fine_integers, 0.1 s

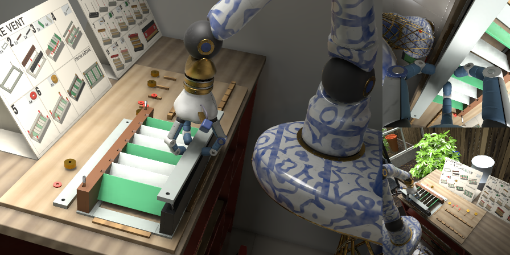R 350 195 104, 0 0 -100, 100 -4 0, 35, tips 0 -30 133, 19 13 132, -19 14 132. Camera 147 1092 707, 19 -84 -51, -96 -28 9
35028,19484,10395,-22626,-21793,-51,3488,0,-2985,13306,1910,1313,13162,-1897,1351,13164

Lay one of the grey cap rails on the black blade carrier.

35015,19399,10272,-22616,-21796,-50,1997,0,-1784,12713,1751,361,12841,-1779,380,12859
